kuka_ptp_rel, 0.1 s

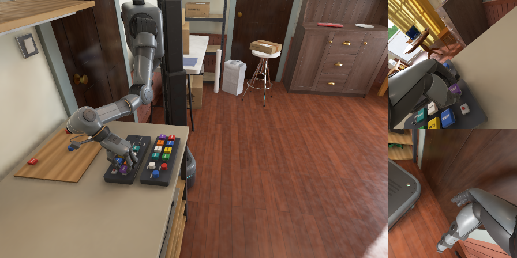R joints -59 14 0 97 45 -22 -40, 28 -368 568, -25 1 -97, 97 0 -25, 96, tips 17 -13 122, 29 106 123, 6 107 125, -18 107 121. L joints 10 24 39 76 -26 -110 101, 288 679 861, -2 2 -100, 87 -50 -3, 22, tips 17 -27 123, 25 -66 125, 6 -66 124, -13 -42 57. Torso joints 690. Base. Camera 271 1337 1468, -30 -76 -58, -93 36 1

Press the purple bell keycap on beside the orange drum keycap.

L: PTP_REL {A1 -0.02, A2 -0.08, A3 0.00, A4 -0.29, A5 0.02, A6 0.31, A7 0.18}
L: GRIP(7.3)
